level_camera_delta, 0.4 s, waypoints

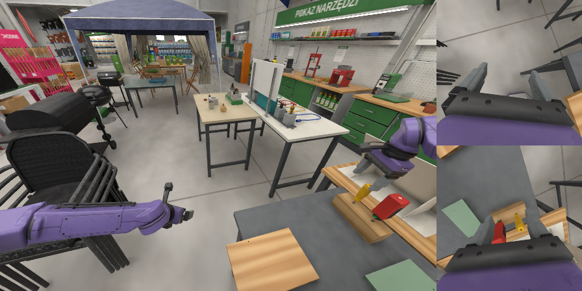R 540 405 361, -5 100 7, 1 -7 100, 66. L -158 573 336, 14 82 55, 97 0 -25, 90. Base. Head 0 35. Camera 670, 0 58 82, 100 0 0

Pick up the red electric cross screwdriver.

R597511447493476489500 L501499499500500500500 B500500500
